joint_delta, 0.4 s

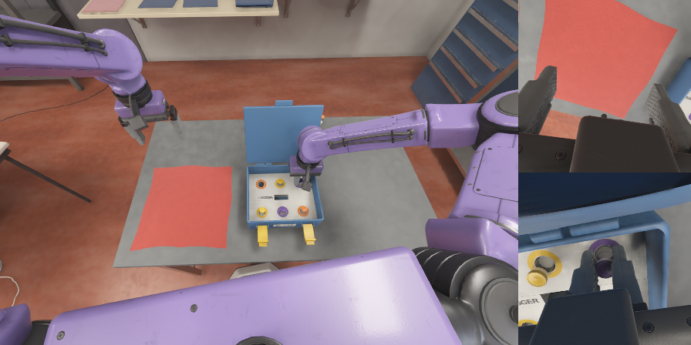R joints 107 50 47 118 -75 -69 92, 417 -209 48, 0 0 -100, -14 -99 0, 18. L joints 151 7 15 99 1 -65 38, 514 184 254, 0 0 -100, 0 -100 0, 94. Torso joints 837. Base. Head -10 60. Camera 116 -12 676, 49 -9 -87, -17 -98 0

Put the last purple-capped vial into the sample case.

R499500500498500501498513 L500500500500500500500500 B500500500
